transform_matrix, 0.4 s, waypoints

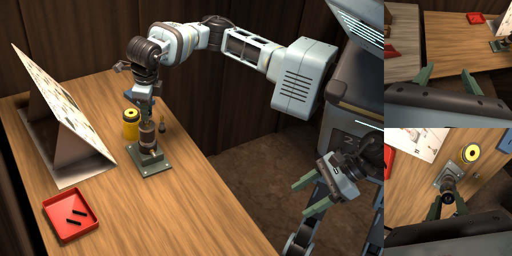R 250 -633 198, 0 0 -100, -95 -32 0, 31. L 343 -127 226, 45 -55 -70, -78 -63 -1, 68. Base. Camera 1080 -54 1078, -65 -34 -68, -49 87 4
right matrix: 0.316 -0.949 -0.004 0.250 -0.949 -0.316 0.000 -0.633 -0.001 0.004 -1.000 0.198; gripper: 0.031
left matrix: 0.433 -0.780 0.451 0.343 -0.550 -0.626 -0.553 -0.127 0.714 -0.009 -0.700 0.226; gripper: 0.068
base: 0.000 0.000 0.000

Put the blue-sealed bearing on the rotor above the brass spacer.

right matrix: 0.315 -0.949 -0.004 0.249 -0.949 -0.315 0.000 -0.633 -0.001 0.004 -1.000 0.190; gripper: 0.000
left matrix: 0.433 -0.780 0.451 0.343 -0.550 -0.626 -0.553 -0.126 0.714 -0.008 -0.700 0.226
